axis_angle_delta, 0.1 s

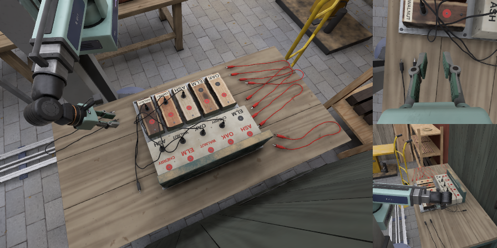R 132 -467 959, 52 21 -83, 38 -93 0, 30. Base. Camera 373 -808 1606, 5 41 -91, 99 -13 -1

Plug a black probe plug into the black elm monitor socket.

position: -6.6 1.5 -3.0; rotation: 0.38 -0.92 0.07 8.1
base: 0.0 0.0 0.0
